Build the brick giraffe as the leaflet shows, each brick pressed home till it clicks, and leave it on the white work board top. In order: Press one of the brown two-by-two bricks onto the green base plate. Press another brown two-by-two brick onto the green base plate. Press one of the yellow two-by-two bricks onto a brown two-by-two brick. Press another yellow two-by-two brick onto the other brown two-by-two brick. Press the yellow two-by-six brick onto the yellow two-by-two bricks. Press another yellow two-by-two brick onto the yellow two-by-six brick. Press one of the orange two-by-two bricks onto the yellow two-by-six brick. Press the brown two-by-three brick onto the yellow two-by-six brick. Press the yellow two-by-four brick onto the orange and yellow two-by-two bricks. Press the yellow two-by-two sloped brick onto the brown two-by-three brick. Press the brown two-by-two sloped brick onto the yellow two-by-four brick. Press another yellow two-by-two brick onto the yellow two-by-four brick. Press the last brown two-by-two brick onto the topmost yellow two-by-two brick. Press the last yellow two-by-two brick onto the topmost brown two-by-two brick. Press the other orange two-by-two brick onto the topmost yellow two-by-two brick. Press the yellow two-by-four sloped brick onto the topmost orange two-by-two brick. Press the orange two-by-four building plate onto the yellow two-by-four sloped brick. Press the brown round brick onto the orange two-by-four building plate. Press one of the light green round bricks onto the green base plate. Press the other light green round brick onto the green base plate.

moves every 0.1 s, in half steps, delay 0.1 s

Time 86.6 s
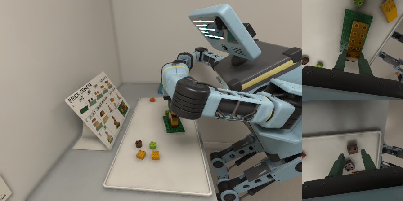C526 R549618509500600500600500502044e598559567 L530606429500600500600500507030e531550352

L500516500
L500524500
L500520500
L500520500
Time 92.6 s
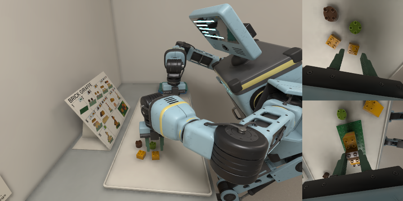C526 R531602438499600499600501507031e551541512 L504619375499600500600501504044e547562311

R500502500 L502548502
L502536500
L502520500
hold
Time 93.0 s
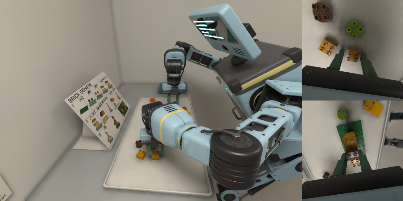C526 R531602438500600499600500507031e551541512 L504627375500600500600500502044e547566311

hold
R500502500502500500511 L500500500500500500476
hold
R500500500
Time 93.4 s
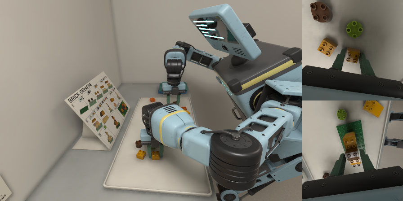C526 R531602438499600500600501507042e551541512 L504627375499600500600501503032e547566311

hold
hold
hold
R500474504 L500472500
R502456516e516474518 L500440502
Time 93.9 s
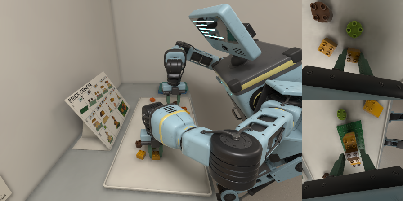C526 R531601438500600500600500508042e551541512 L504627375500600500600500503031e547566311

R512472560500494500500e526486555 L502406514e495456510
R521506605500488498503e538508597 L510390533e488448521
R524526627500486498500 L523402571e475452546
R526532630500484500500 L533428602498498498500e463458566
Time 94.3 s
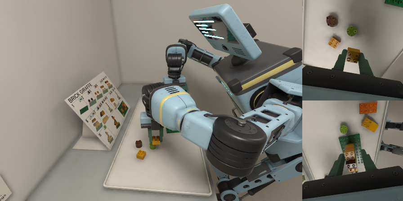C526 R534598454500600500599500513045e556539523 L506606380499600501600501503032e546558313

R526534630500484500500 L539450619e457464584
R524534629502484500500 L541460625500498498500e460464592
R526534628502486500500 L543466627e465466599
R525530619502486500500 L543464627502496500500e473466606
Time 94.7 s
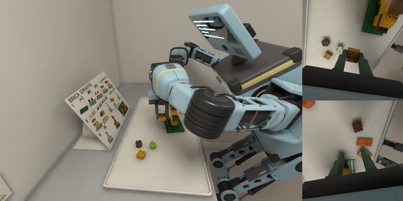C526 R540606485499600500596501526045e576549553 L515594410500600499600500504030e536547336

R520524595502488498500 L545466628e480468610
R513516564502492498500 L543466625502498500500e488472615
R507508531 L541472623502498500500e498472616
R501504510 L540486613
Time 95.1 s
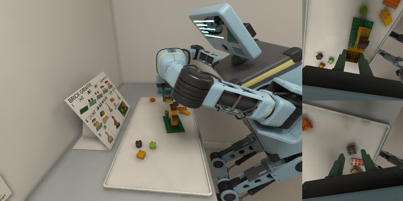C526 R544610500500600500595500533045e588554562 L525588437500600500600500507030e533540361

L529520569500498500500
L516554522
L507562495
L501550486
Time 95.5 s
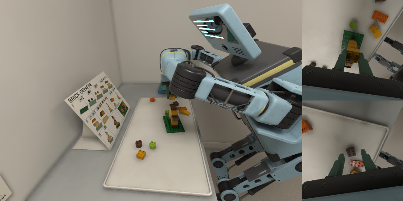C526 R543610500500600500595500532045e588554562 L529596446500600500600500508030e532544369

L501528490
L500510496
hold
hold
L500502498
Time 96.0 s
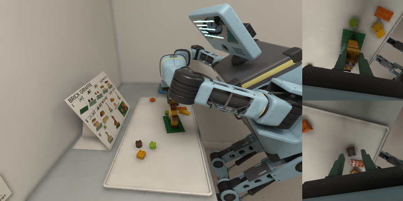C526 R543610500500600500595500532045e588554562 L529599445500600500600500507030e531546368

L500504496
L498504496
L498506498e502494500
L500508500e502494500
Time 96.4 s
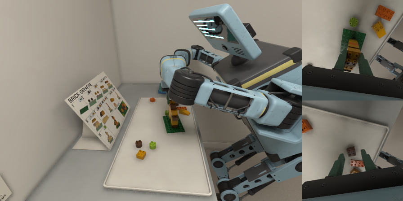C526 R543610500500600500595500532045e588554562 L529600444500600500600500507030e531546367

L502510500e498506500
L502516500e496512498
L500522500e498508502
L500522500e498508500
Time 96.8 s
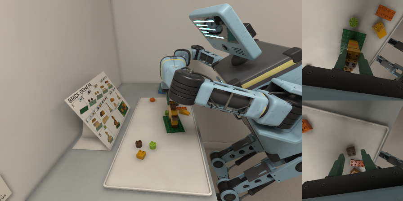C526 R543610500500600500595500532045e588554562 L529602444500600500600500507030e531546367

hold
hold
L500510500
L500502500500500500511
hold
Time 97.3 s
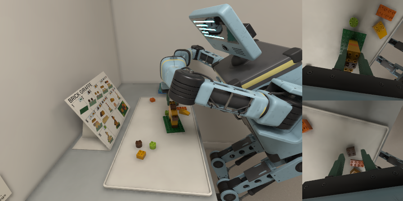C526 R544610500500600500595500532045e588554562 L529602444500600500600500507032e531546367

hold
hold
R500502496 L500494500
R498512480 L500474500
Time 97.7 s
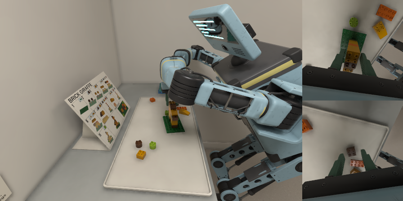C526 R543610500500600500595500532045e588554562 L529602444500600500600500507041e531546367

R496524465 L495454493500502500500
R495536469 L476452461500508500500
R498542482 L455464429500514498503e503494434
R499528492 L442492407500518500500e503506416
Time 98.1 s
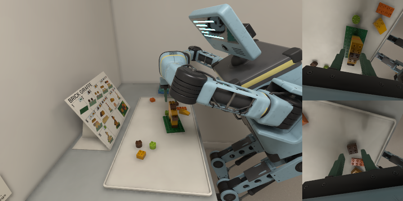C526 R543617494500600501595499532045e582556559 L524593436500600500600500502045e532544360

R500508498 L437520397500520500500e504524406
L437536395500522500500e506536410
L437540395500522500500e511536415
L437540395500522500500e517532421
